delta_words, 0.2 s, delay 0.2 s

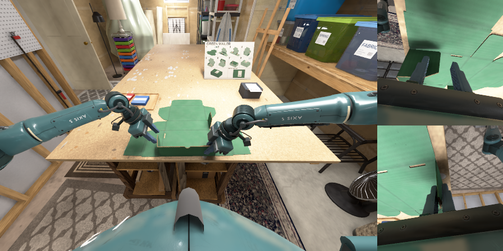R 76 426 311, -42 90 9, 1 11 -99, 9. L -147 411 376, 42 90 10, -2 -11 99, 45. Base. Head 0 43. Camera 471, 0 68 73, 100 0 0

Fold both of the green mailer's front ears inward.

R right 1 down 4 near 1 tipnear 1 ccw 1 close 9 L right 43 down 1 near 4 tipaway 0 close 1 B500500500
